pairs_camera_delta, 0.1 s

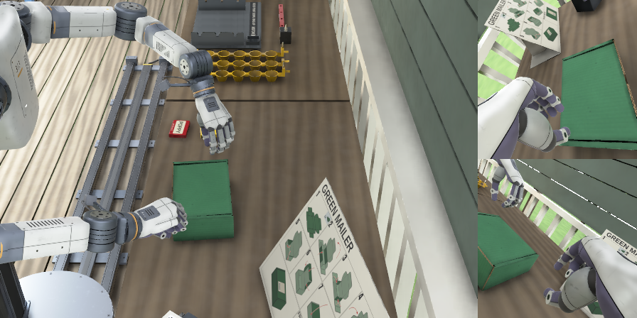R -148 154 1450, 35 46 82, 72 -69 8, 19, tips 15 23 124, 15 72 125, 6 43 74, -10 40 66, -21 39 60. L -76 -36 1711, 1 81 59, -48 -52 71, 25, tips 15 -27 125, 21 -67 126, 4 -67 125, -13 -68 121, -28 -70 109. Base. Camera 1135, -1 -81 -59

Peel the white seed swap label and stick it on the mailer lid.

R: position x=-3 y=+8 z=-11 rotation rx=-0.3 ry=+6.0 rz=+1.3 grip=-3 thumb thumb_x=+1 thumb_y=+5 thumb_z=-1 index index_x=+0 index_y=-6 index_z=-1 middle middle_x=+0 middle_y=+0 middle_z=+0 ring ring_x=+0 ring_y=+0 ring_z=-1 little little_x=+0 little_y=+0 little_z=+0 | L: grip=-1 thumb thumb_x=+0 thumb_y=+0 thumb_z=+0 index index_x=+0 index_y=+0 index_z=+0 middle middle_x=+0 middle_y=+0 middle_z=+0 ring ring_x=+0 ring_y=+0 ring_z=+0 little little_x=+0 little_y=+1 little_z=+0
